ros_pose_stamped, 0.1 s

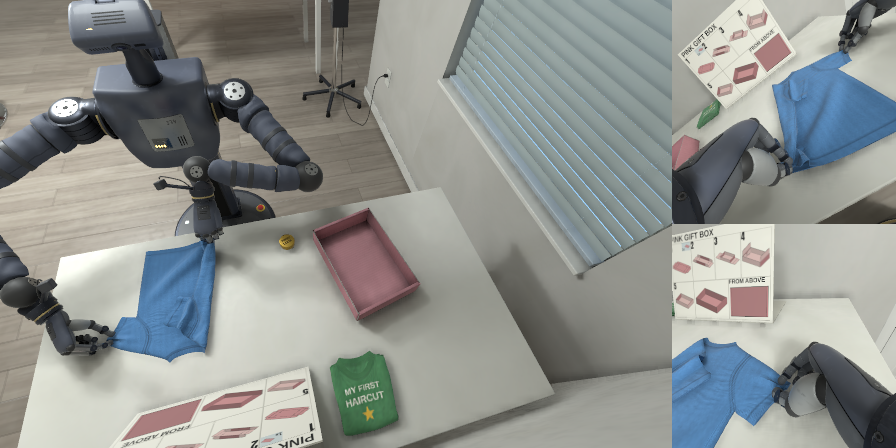R 636 -230 792, 8 67 -74, 100 -8 3, 0, tips 18 36 123, 16 57 125, 7 44 73, -9 41 65, -21 39 59. L 420 54 838, 1 -8 -100, -100 5 -1, 0, tips 11 -39 125, 17 -48 125, 7 -45 63, -10 -43 56, -22 -42 51. Base. Camera 955 269 1677, -50 18 -85, 27 96 5
right_pose: {position: {x: 0.6364, y: -0.2296, z: 0.7925}, orientation: {x: -0.682, y: -0.637, z: -0.275, w: 0.233}}
right_gripper: {position: 0.0000}
right_thumb: {thumb_x: 0.0175, thumb_y: 0.0358, thumb_z: 0.1234}
right_index: {index_x: 0.0162, index_y: 0.0573, index_z: 0.1249}
right_middle: {middle_x: 0.0065, middle_y: 0.0437, middle_z: 0.0729}
right_ring: {ring_x: -0.0095, ring_y: 0.0407, ring_z: 0.0646}
right_little: {little_x: -0.0211, little_y: 0.0392, little_z: 0.0588}
left_pose: {position: {x: 0.4201, y: 0.0541, z: 0.8380}, orientation: {x: 0.689, y: -0.724, z: 0.031, w: 0.022}}
left_gripper: {position: 0.0000}
left_thumb: {thumb_x: 0.0113, thumb_y: -0.0389, thumb_z: 0.1249}
left_index: {index_x: 0.0175, index_y: -0.0484, index_z: 0.1247}
left_middle: {middle_x: 0.0065, middle_y: -0.0450, middle_z: 0.0626}
left_ring: {ring_x: -0.0100, ring_y: -0.0433, ring_z: 0.0556}
left_little: {little_x: -0.0218, little_y: -0.0418, little_z: 0.0508}
base: {forward: 0.0000, left: 0.0000, turn_left: 0.000}

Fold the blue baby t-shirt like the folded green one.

right_pose: {position: {x: 0.6359, y: -0.2292, z: 0.7892}, orientation: {x: -0.682, y: -0.637, z: -0.273, w: 0.233}}
right_gripper: {position: 0.0016}
right_thumb: {thumb_x: 0.0148, thumb_y: 0.0336, thumb_z: 0.1245}
right_index: {index_x: 0.0153, index_y: 0.0574, index_z: 0.1252}
right_ring: {ring_x: -0.0095, ring_y: 0.0407, ring_z: 0.0638}
right_little: {little_x: -0.0209, little_y: 0.0392, little_z: 0.0590}
left_pose: {position: {x: 0.4216, y: 0.0483, z: 0.8348}, orientation: {x: 0.686, y: -0.727, z: -0.013, w: -0.021}}
left_thumb: {thumb_x: 0.0175, thumb_y: -0.0634, thumb_z: 0.1151}
left_index: {index_x: 0.0211, index_y: -0.0268, index_z: 0.1148}
left_middle: {middle_x: 0.0065, middle_y: -0.0450, middle_z: 0.0625}
left_ring: {ring_x: -0.0104, ring_y: -0.0429, ring_z: 0.0556}
left_little: {little_x: -0.0214, little_y: -0.0417, little_z: 0.0508}
